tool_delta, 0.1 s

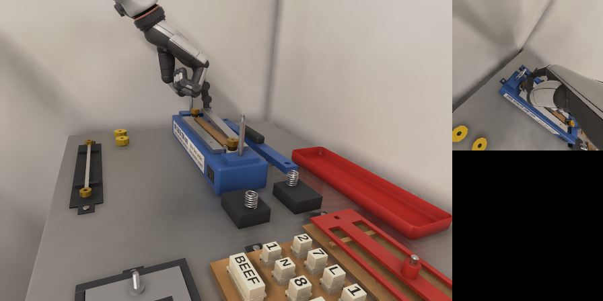R -111 170 688, -8 100 -4, 87 9 48, 0, tips 47 111 134, 41 156 172, 8 57 91, -14 53 84, -31 53 78. Base. Camera 266, 2 38 93, 100 -5 0

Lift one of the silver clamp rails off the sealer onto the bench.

R497499492500500502500t500500500i495498501m500500500r500500500l500500500 B500500500
